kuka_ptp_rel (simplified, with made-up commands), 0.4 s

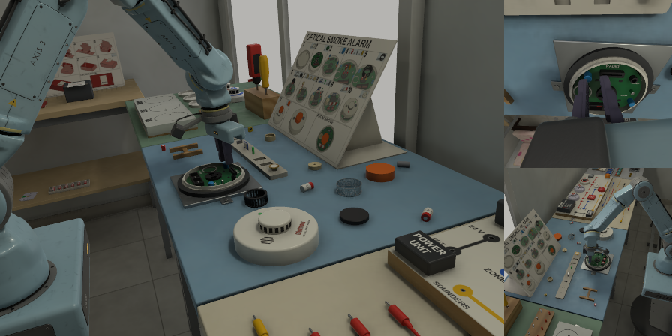R joints -7 31 17 110 -26 44 7, 513 163 48, 5 1 -100, 25 -97 0, 17. Torso joints 440. Base. Camera 301 -716 384, 28 88 -38, 94 -33 -9

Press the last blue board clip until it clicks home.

PTP_REL {A1 0.33, A2 1.93, A3 -0.15, A4 -1.53, A5 -0.29, A6 2.17, A7 -1.51}
